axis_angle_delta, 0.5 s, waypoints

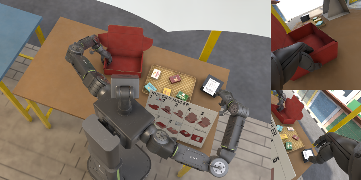R 522 -282 1152, 15 21 -97, 55 79 25, 37, tips 12 14 104, 18 64 106, 3 64 105, -11 63 102, -23 66 92. L 352 491 837, -28 -22 -93, -62 79 0, 16, tips 13 -24 104, 17 -53 105, 3 -53 105, -10 -54 102, -23 -55 92. Base. Camera -316 -361 2533, 35 29 -89, 70 -71 4

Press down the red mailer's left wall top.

right position: 0.0 -0.2 0.0; rotation: 1.00 0.06 -0.02 0.1; gripper: 3.8; thumb: 0.0 0.1 0.0; middle: 0.0 0.1 0.0; ring: 0.0 0.0 0.0; little: 0.0 0.0 0.0
left position: -0.4 -0.3 -1.7; rotation: -0.40 0.80 0.45 1.4; gripper: 1.8; thumb: 0.0 0.1 0.0; index: 0.0 -0.1 0.0; middle: 0.0 0.0 0.0; ring: 0.0 0.1 0.0; little: 0.0 0.0 0.0
base: 0.0 0.0 0.0
